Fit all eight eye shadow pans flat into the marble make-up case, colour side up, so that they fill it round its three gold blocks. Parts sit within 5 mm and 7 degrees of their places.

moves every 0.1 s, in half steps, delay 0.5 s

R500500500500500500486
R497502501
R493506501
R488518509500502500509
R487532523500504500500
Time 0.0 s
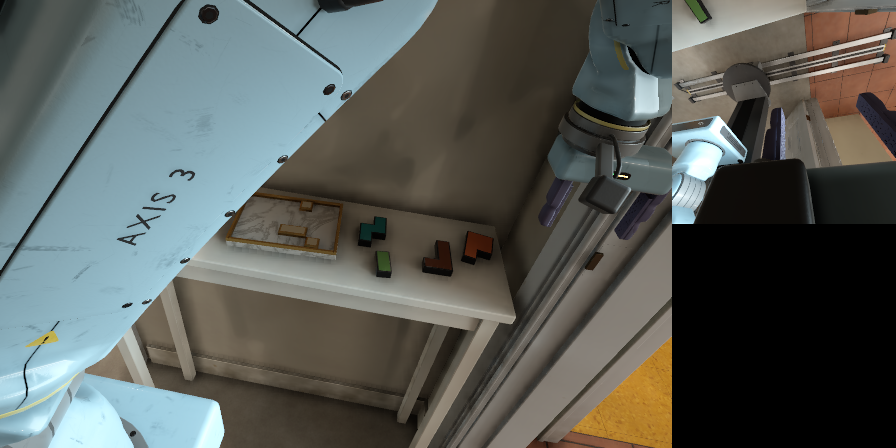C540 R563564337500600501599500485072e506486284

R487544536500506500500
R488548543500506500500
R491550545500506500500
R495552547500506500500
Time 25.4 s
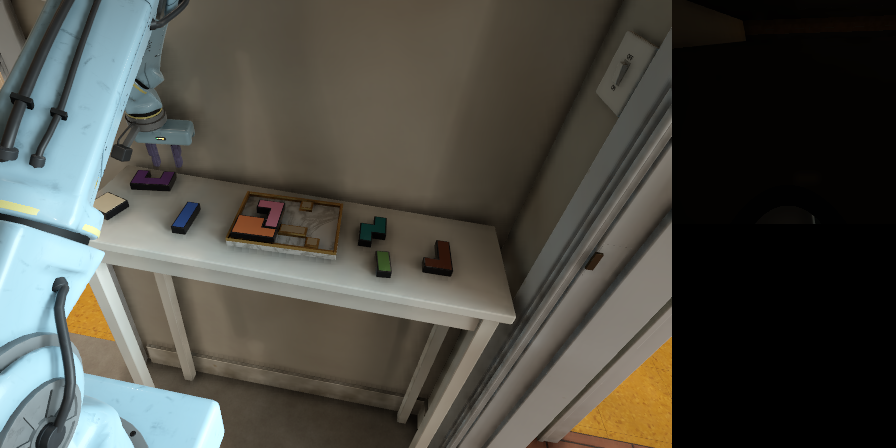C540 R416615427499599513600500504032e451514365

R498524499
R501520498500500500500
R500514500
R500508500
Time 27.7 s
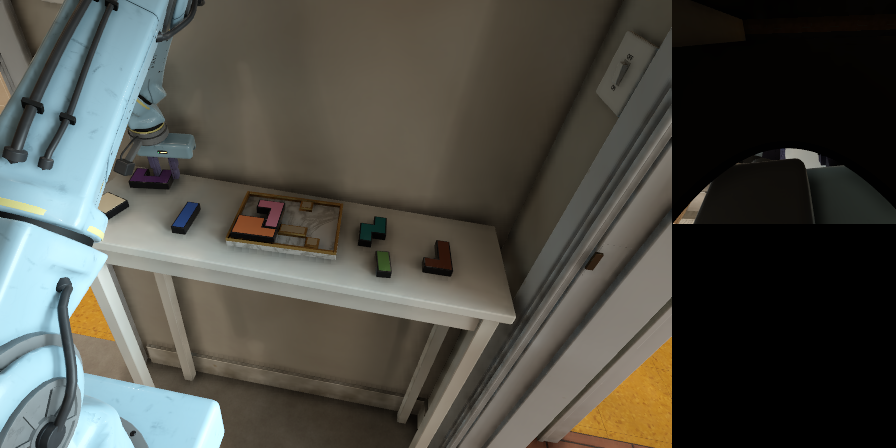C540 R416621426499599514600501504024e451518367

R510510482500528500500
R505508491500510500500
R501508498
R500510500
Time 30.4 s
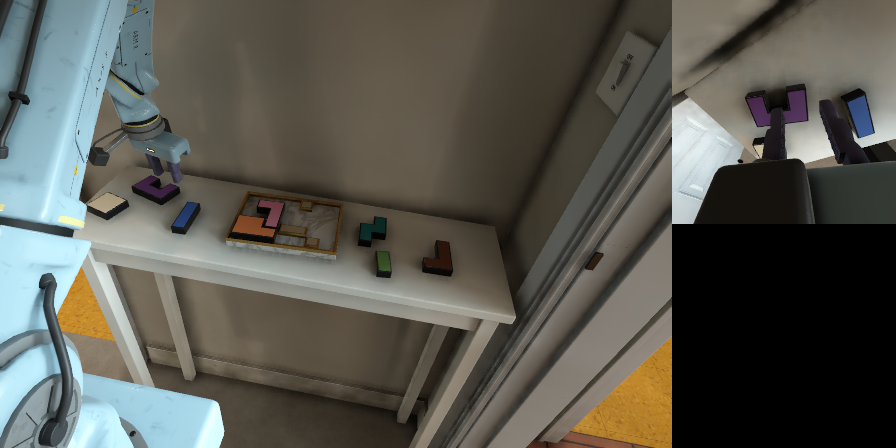C540 R420613416505599512592500462042e448506359

R477502492495420497500e516522513
R477502492495422497500
R479504493493424496500
R483512493496438495500
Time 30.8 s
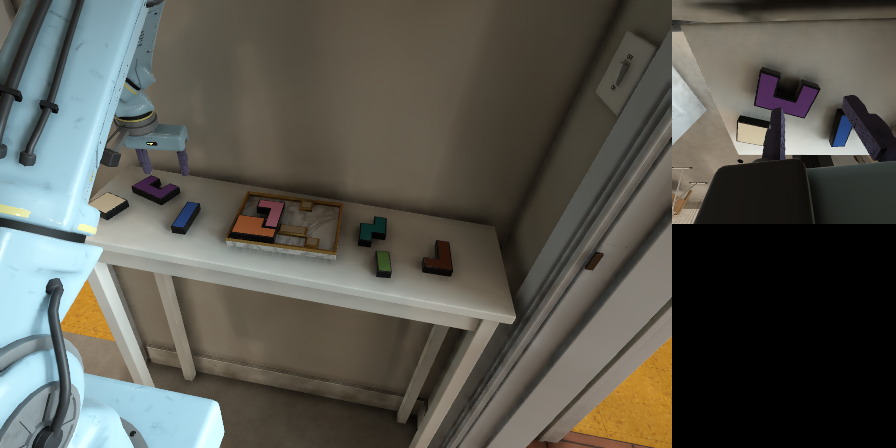C540 R416612415499600508599500512058e454508361

R489516496499456497500
R495512497498476499500
R497508501498490499500
R499504502500498500500
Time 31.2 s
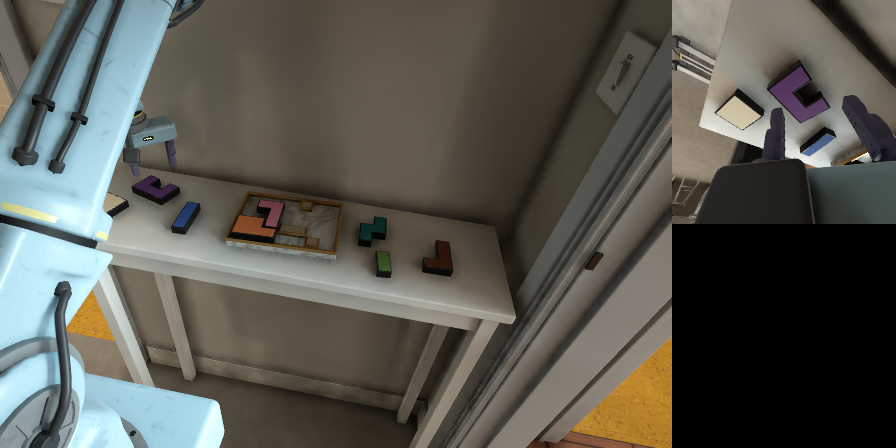C540 R411612413498600502575500567058e457512363

hold
hold
hold
hold
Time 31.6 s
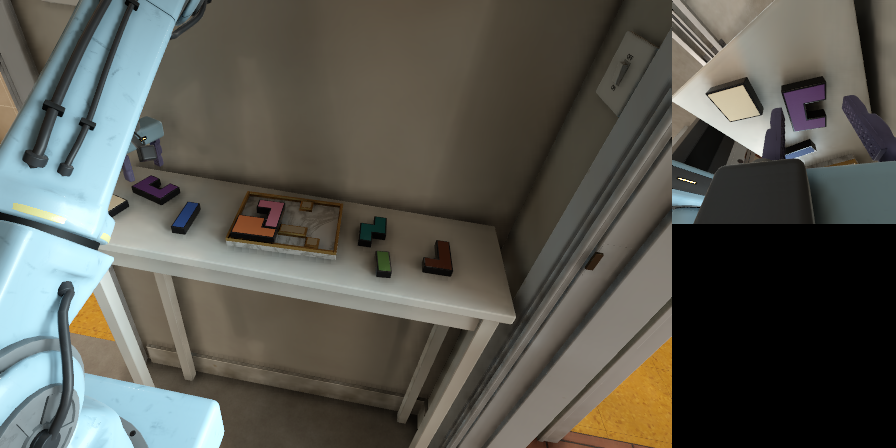C540 R408615412500600500547500588058e455515365

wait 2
R499506497
R497514496
R499520497
R498522499
R500522500
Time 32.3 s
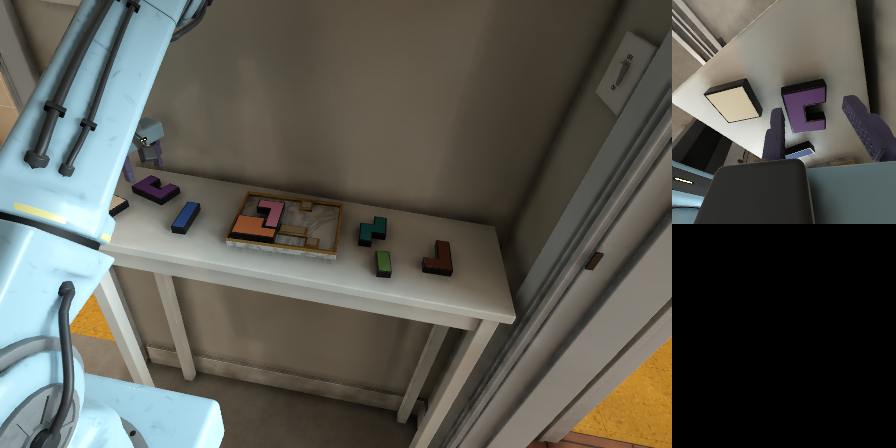C540 R408615412500600500546500589058e455516366

R500518500500498500500
R502510501
R500506500
hold
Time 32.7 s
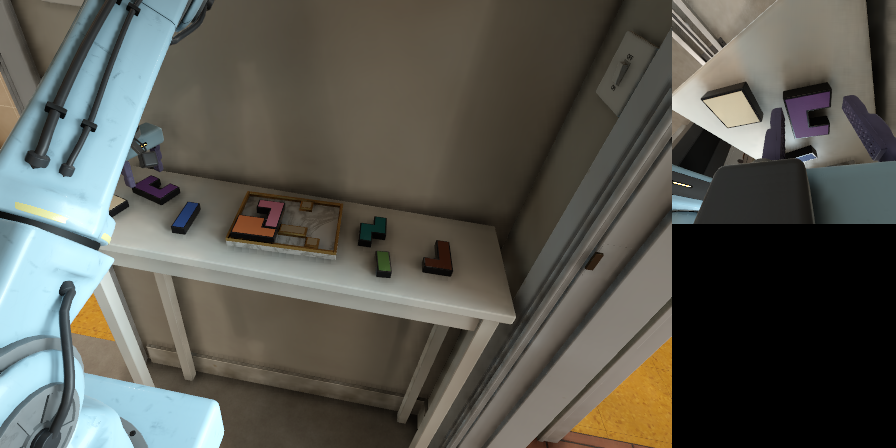C540 R408618411500600500546500589058e455517366

hold
R500500500502500501490
hold
hold
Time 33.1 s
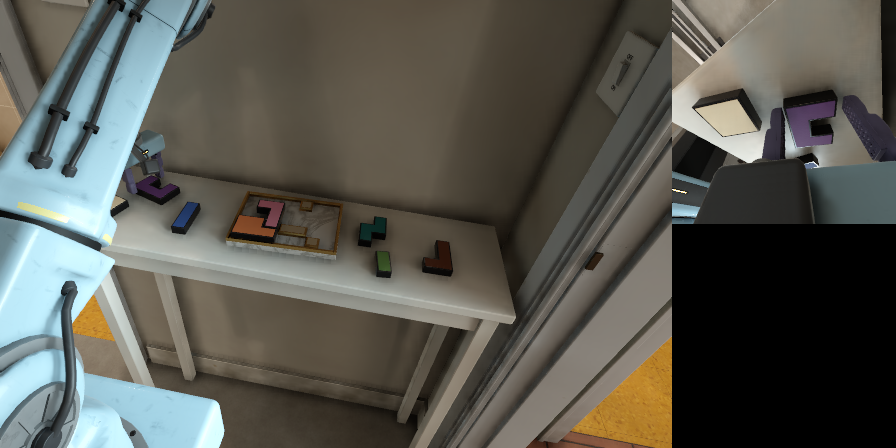C540 R408622411500600500545501589058e454519368

hold
R500500500498500499496
hold
hold
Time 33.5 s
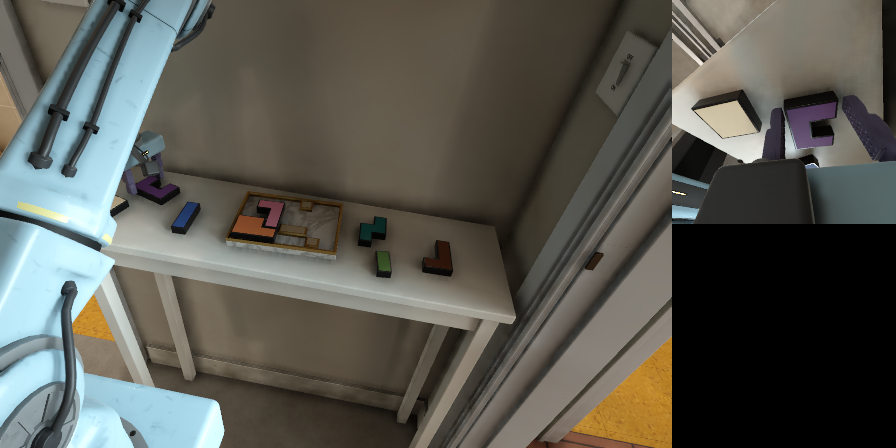C540 R408622411499600500545500589056e454519368

hold
R500492500
R500480500
R503456499500502500500e512478486
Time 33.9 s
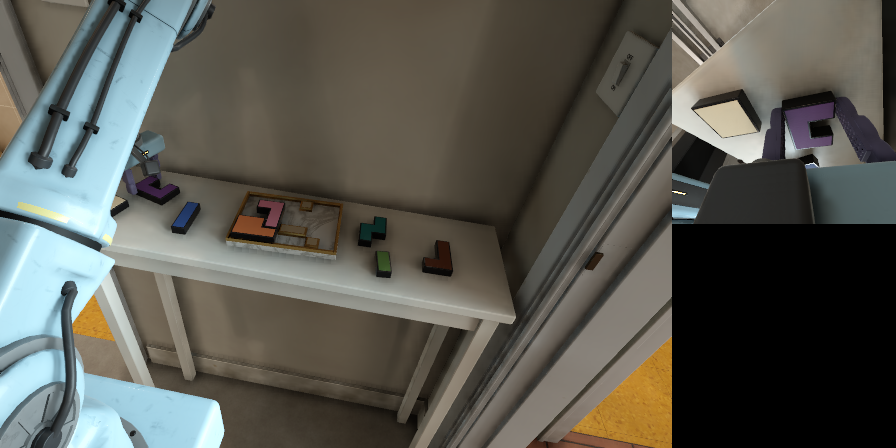C540 R408622411500600500545500589051e454519368

R509440500500506500500
R532446499500520500500
R560462499500536500500
R593482497500554500500
R617494496500570500500
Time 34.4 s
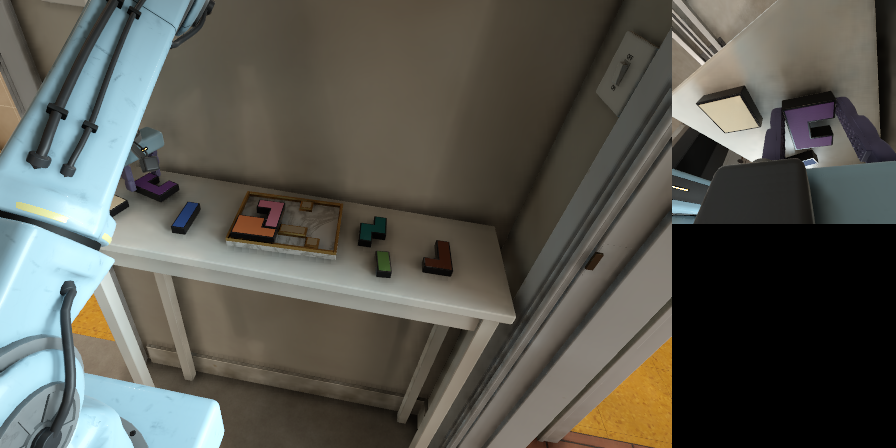C540 R408619411500600500545501589050e455518367

R625498496500576500500
R625500496500576500500e558486470
R623504497498576499500e556494474
R620510498498572499500
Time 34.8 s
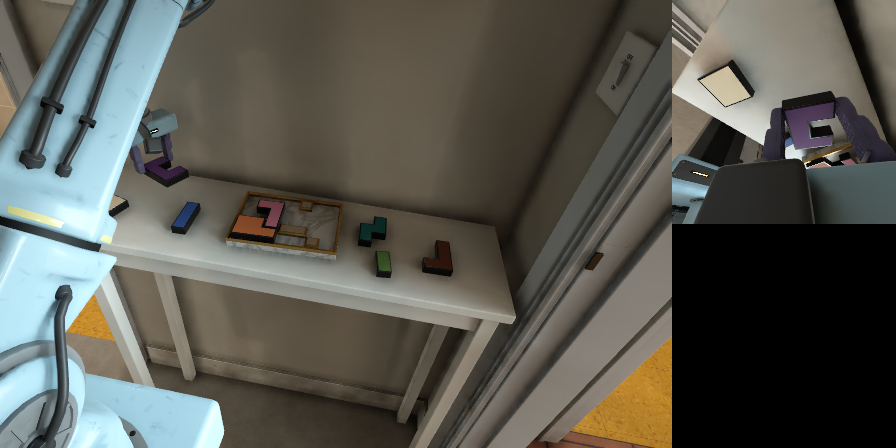C540 R417609411499600500562500578050e460511362

R597516498500558500500
R571522496500544500500
R538518498500524500500
R513512501
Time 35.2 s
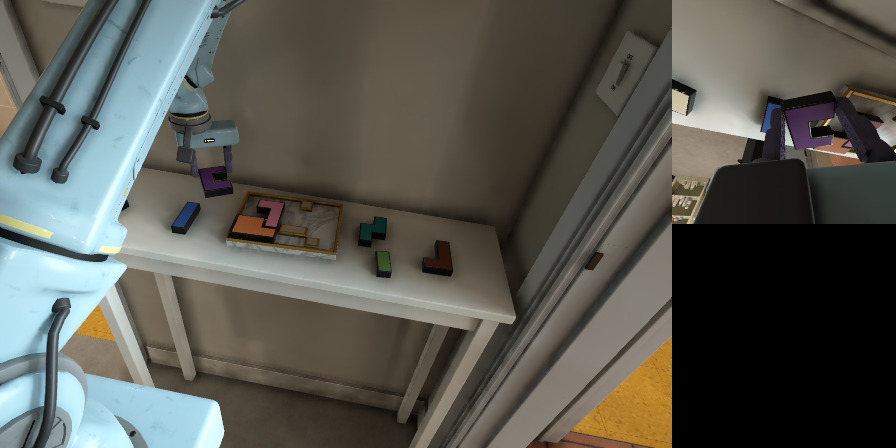C540 R444609411499600500595501532050e472506355

hold
R500502500499500497500
hold
R500498500500500500500
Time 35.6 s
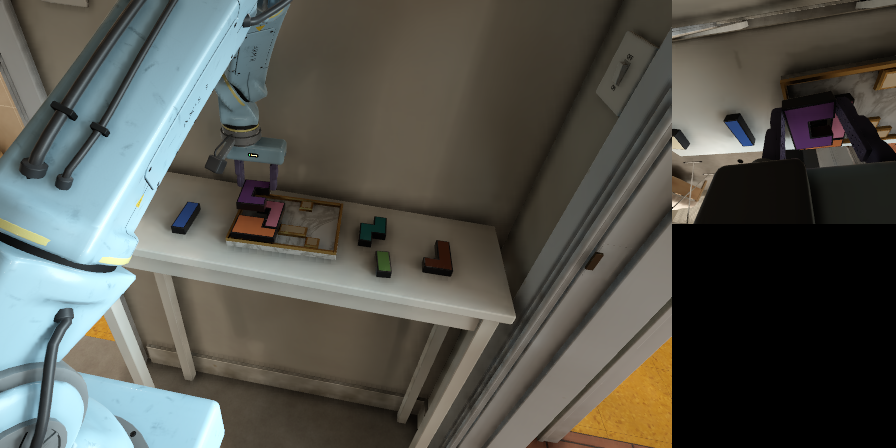C540 R463612410499600500600501492050e481507352

hold
hold
hold
hold
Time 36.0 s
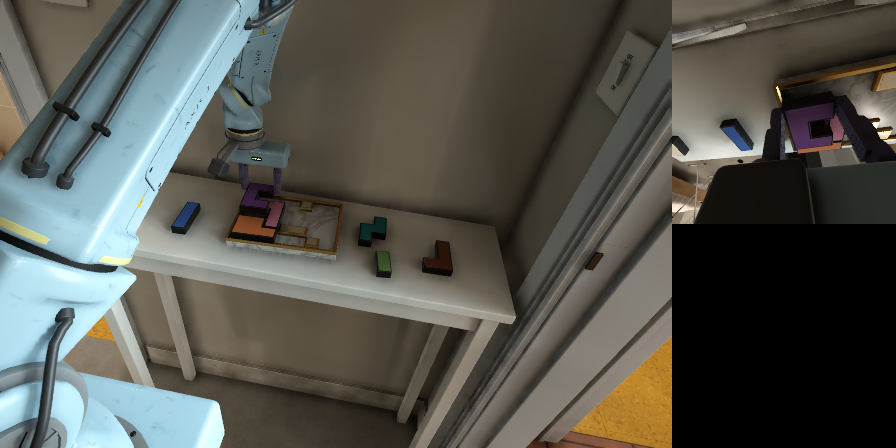C540 R464614410500600500600500491050e481507352

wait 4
R499502502500502500500
R498504504500504500500
R498504504
R499504502
R500504500
R500506500
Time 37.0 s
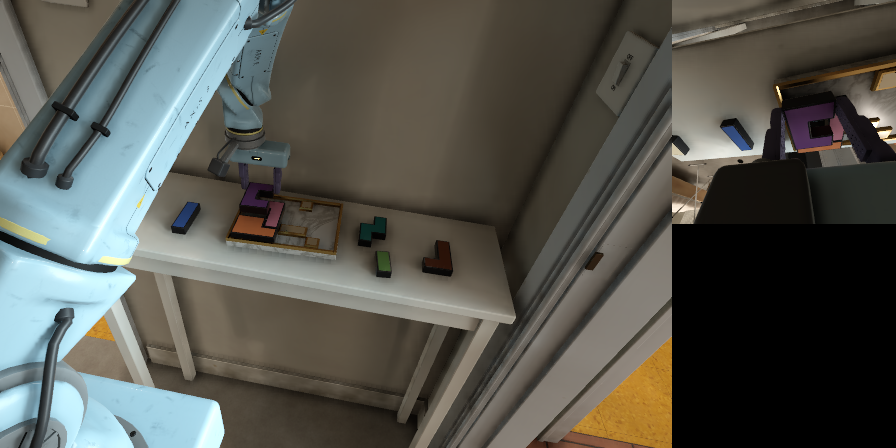C540 R464613410500600500600500491050e481507352

R500510500
R500512500
R500514500
R500512500
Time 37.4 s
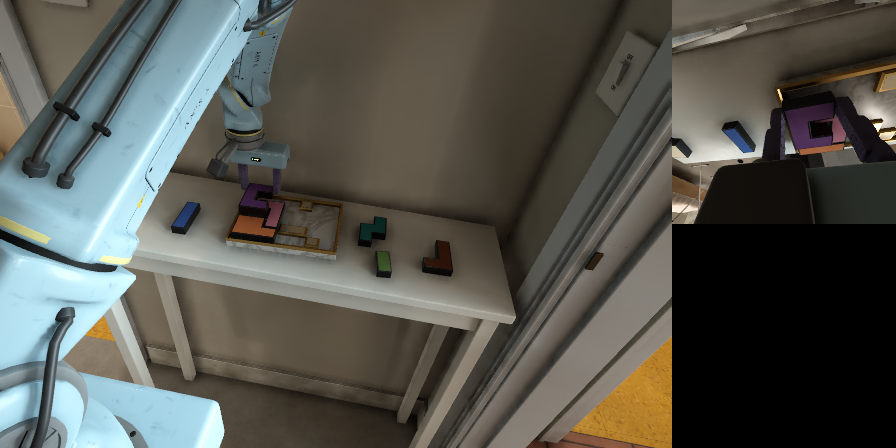C540 R464614411499600500599500489050e481508353

R500510500
R500506500
R500504500
hold
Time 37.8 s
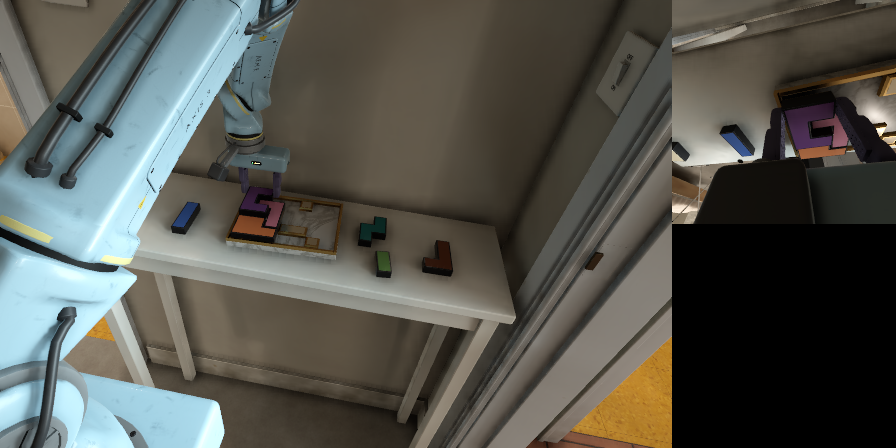C540 R464616411499600500599501489050e481509354

hold
R497502501500500500510
R497502501500500500504
hold
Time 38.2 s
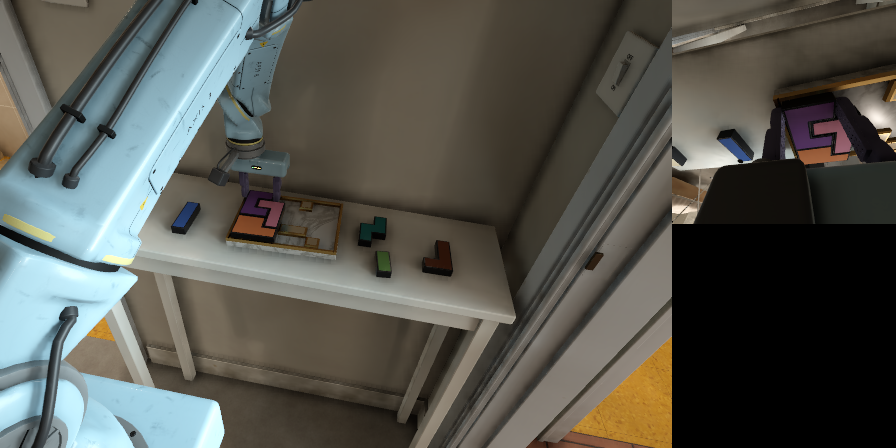C540 R464619411499600500599500489050e481510355

hold
hold
hold
R500490500
R500478500
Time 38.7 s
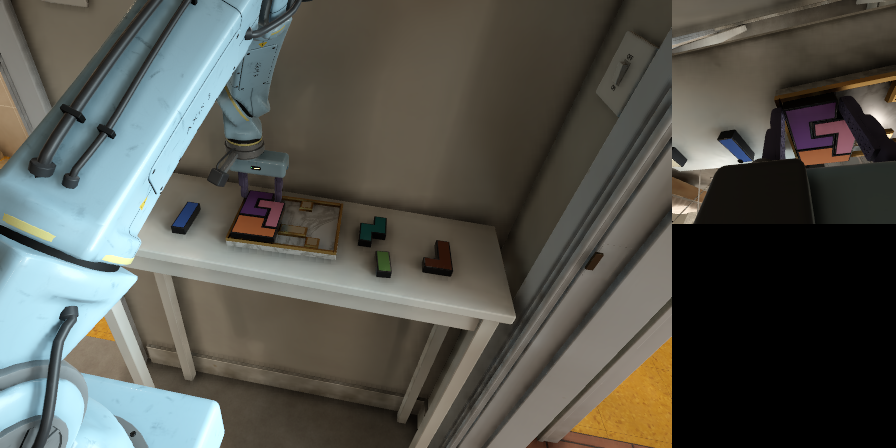C540 R463619411500600500599500489055e481511355

R505464498
R516458495500500500504
R543466487e528480470
R571484480e545490468
R598496472e554496464
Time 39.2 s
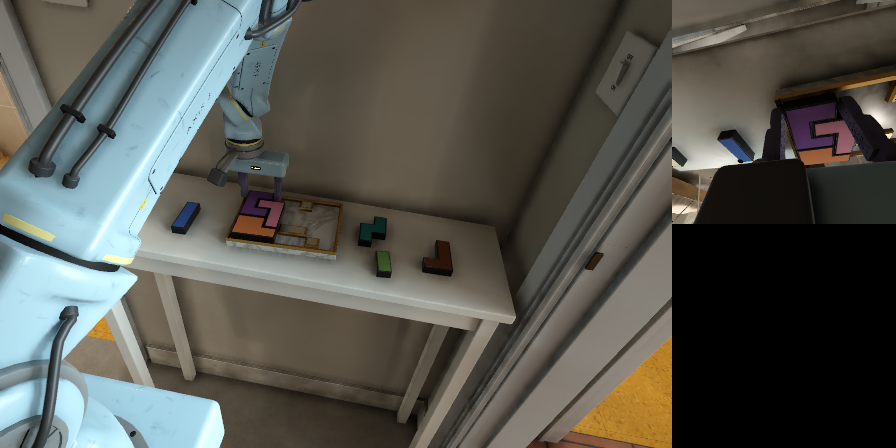C540 R463618411500600500599500489055e480510354

R610500469e559500459
R617500466e562504459
R617502466
R614506467
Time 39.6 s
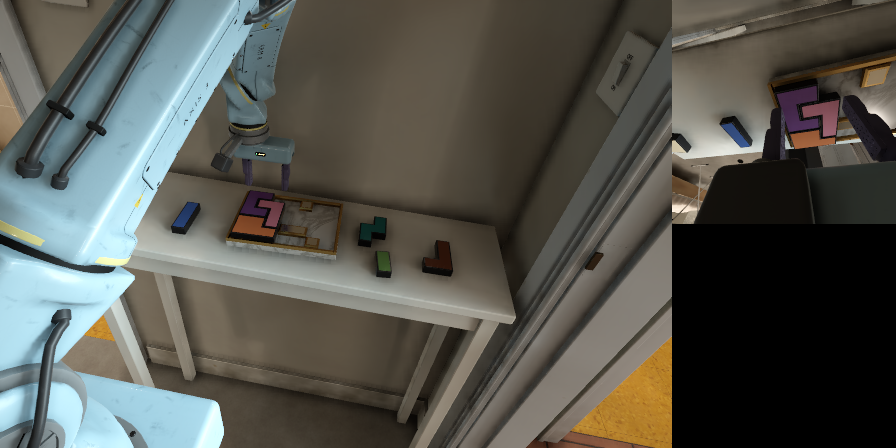C540 R468610410500600500599500489059e483505350

R610512469
R591520475
R565524481
R535520490
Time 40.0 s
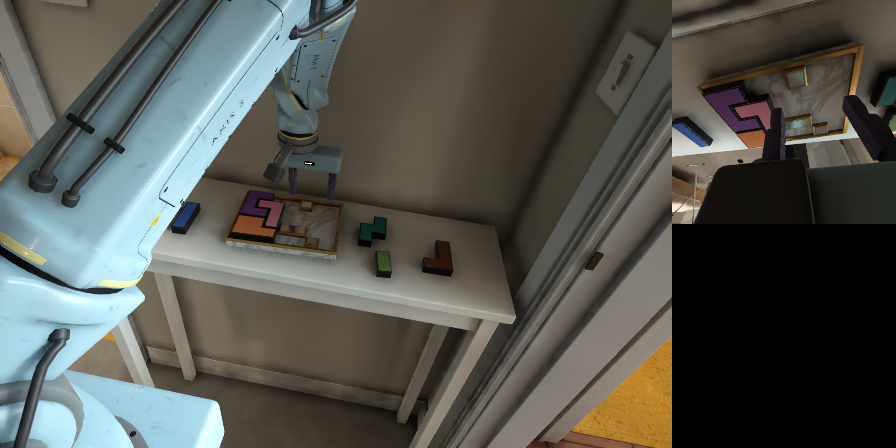C540 R491610403499600500599501489059e496505341

R514512496
hold
hold
hold
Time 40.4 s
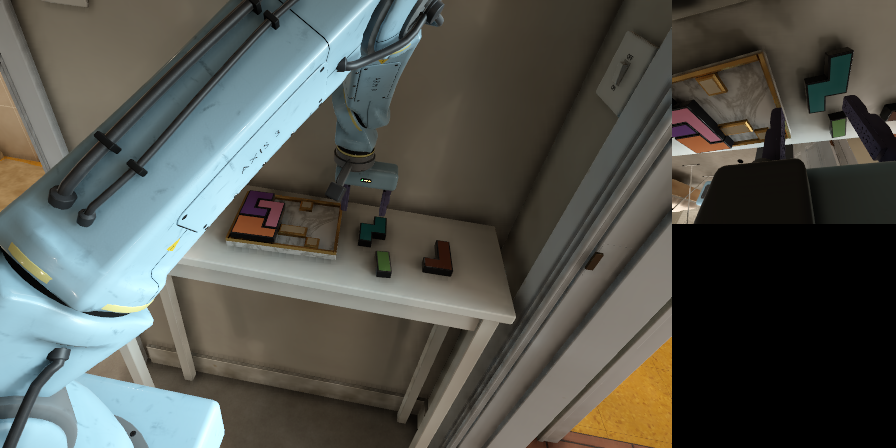C540 R514612397499600500599501489059e507509335

hold
hold
hold
R501508503
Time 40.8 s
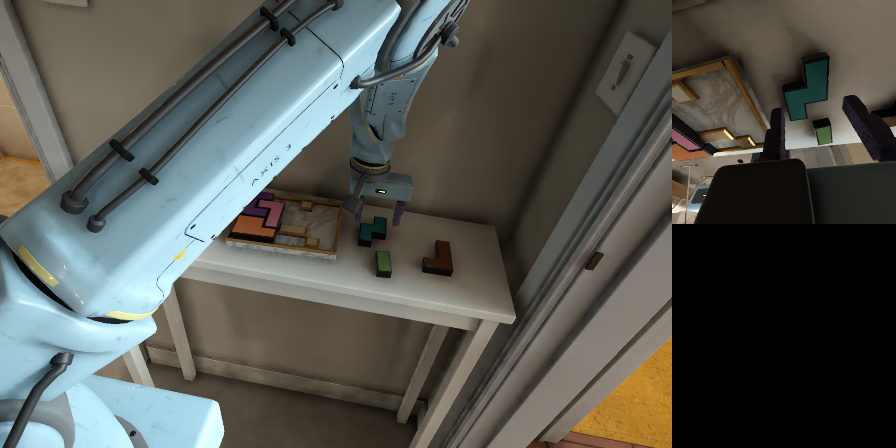C540 R519615396499600500599501489059e509511334

R500514504
R501520503
R500522500
R500522500
R500518500e508514502
R500512500
R500508500
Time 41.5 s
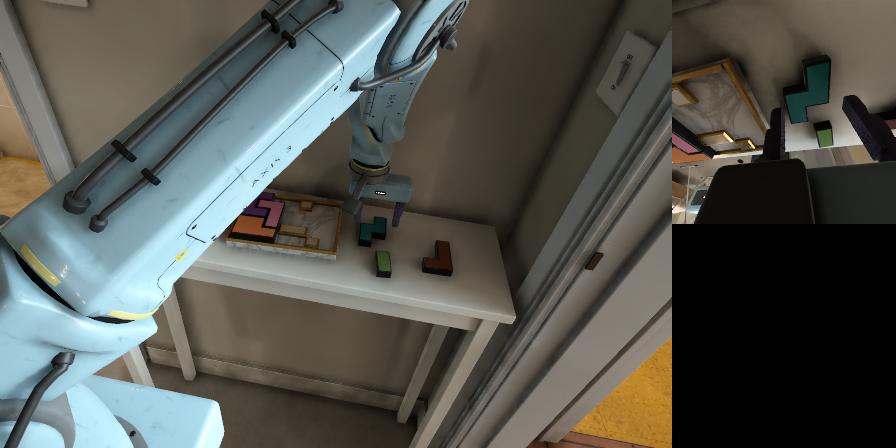C540 R519617396500600500599500489059e509512335

hold
hold
R503500499501500498489
hold
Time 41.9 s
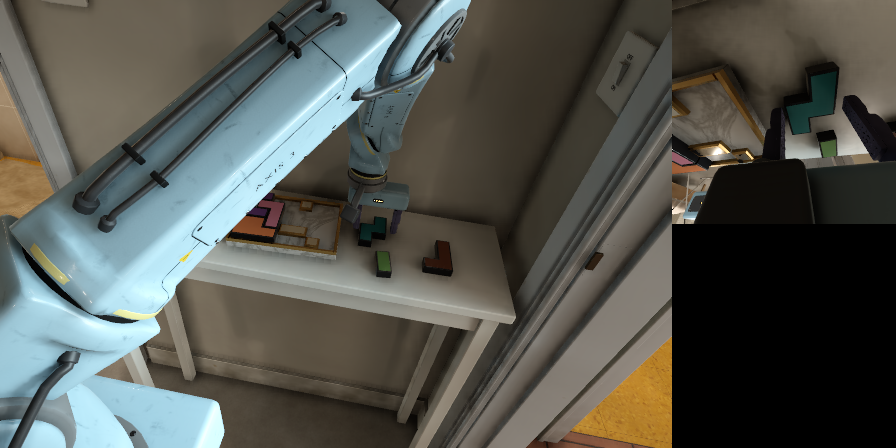C540 R519621397500600500599500489059e510515336

hold
hold
hold
R500500500500500500496
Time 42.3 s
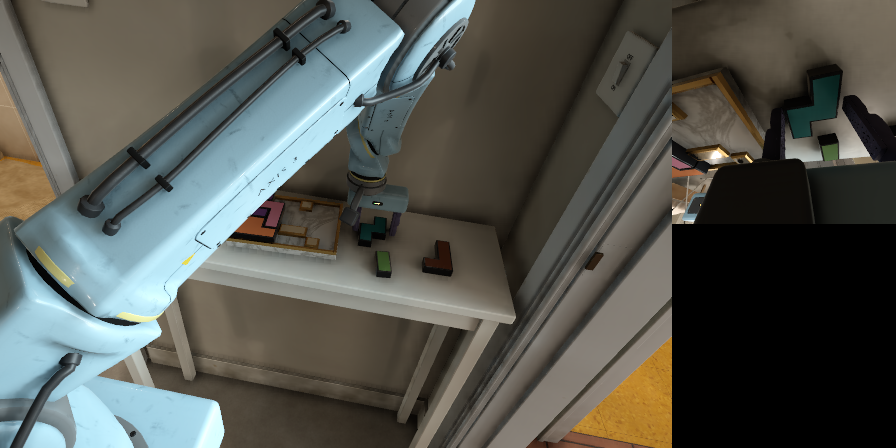C540 R519622397500600500599500489059e511516336

hold
hold
R500490500
R498478499
